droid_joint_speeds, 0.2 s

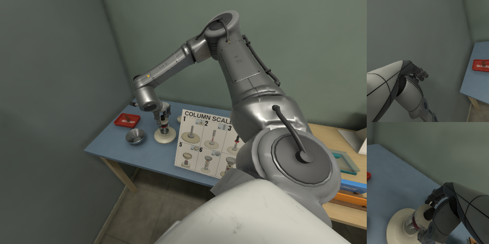R joints 101 59 -111 107 -110 81 -50, 583 -283 140, 0 0 -100, 50 -86 0, 65, tips 12 10 134, 26 92 136, 7 92 136, -11 44 70. L joints 88 64 -47 112 77 -99 65, 642 207 473, 0 0 -100, -100 0 0, 104, tips 9 10 133, 25 -112 135, 6 -113 135, -11 -113 131. Torso joints 761. Base. Head -39 44. Camera 120 -52 613, 55 -46 -70, -64 -77 0

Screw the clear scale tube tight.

[0.14, 0.47, -0.21, 0.50, -0.76, -1.01, -1.28, 0.37, 0.000, 0.000, 0.000, 0.000, 0.000, 0.000, 0.000, 0.000, 0.000, 0.000, 0.000, 0.000, 0.01, 0.00, 0.00, -0.01, 0.01, -0.01, -0.01, 0.00, 0.000, 0.000, 0.000, 0.000, 0.000, 0.000, 0.000, 0.000, 0.000, 0.000, 0.000, 0.000, -0.006, 0.000, 0.000, 0.00, 0.00, 0.00]
